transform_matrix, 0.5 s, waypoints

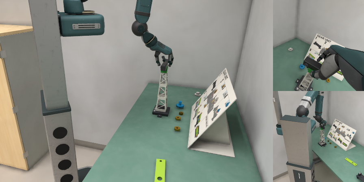R 458 -75 1049, 23 26 -94, 77 -64 1, 25, tips 15 20 124, 15 75 126, 6 44 71. Base. Camera -127 -1017 1355, 38 84 -39, 91 -41 2
matrix: 0.592 0.772 0.233 0.458 0.727 -0.636 0.261 -0.075 0.350 0.015 -0.937 1.049; gripper: 0.025; thumb: 0.015 0.020 0.124; index: 0.015 0.075 0.126; middle: 0.006 0.044 0.071
base: 0.000 0.000 0.000

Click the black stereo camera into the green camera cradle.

matrix: 0.592 0.790 0.160 0.476 0.747 -0.612 0.259 -0.079 0.302 -0.034 -0.953 1.102; gripper: 0.043; thumb: 0.015 0.007 0.124; index: 0.015 0.087 0.126; middle: 0.007 0.044 0.074
